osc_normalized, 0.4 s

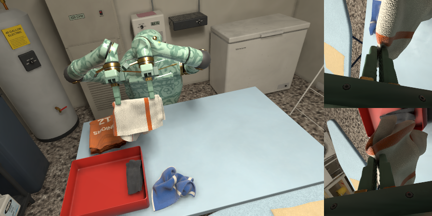R 614 -109 1142, 57 6 -82, -82 -7 -57, 7. L 599 27 1140, 58 6 -81, -81 -6 -58, 6. Base. Camera 1287 99 1584, -80 -5 -60, 4 99 -12

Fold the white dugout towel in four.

[0.000, 0.002, 0.000, 0.000, 0.000, 0.000, 0.90, 0.000, 0.002, 0.000, 0.000, 0.000, 0.000, 0.87, -0.132, 0.606, 0.146]
